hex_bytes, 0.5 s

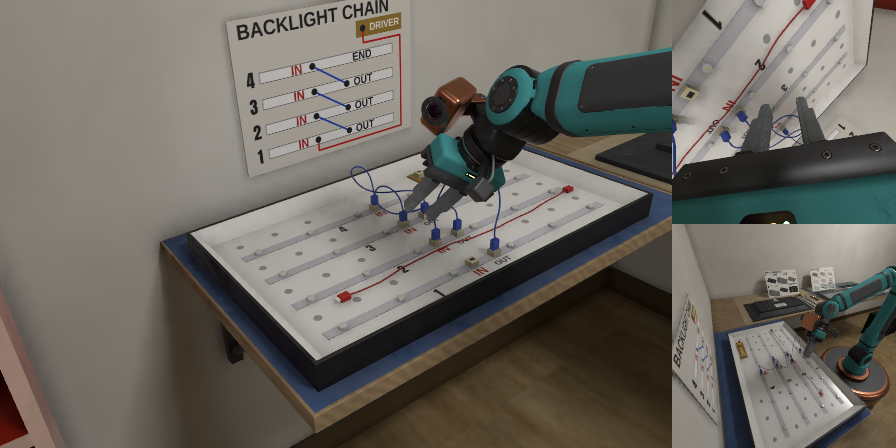R 103 425 807, -56 77 30, -83 -52 -19, 31. Camera 554, -3 48 88, 100 7 0

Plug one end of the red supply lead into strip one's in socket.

8DA95D86B788A04C10B87
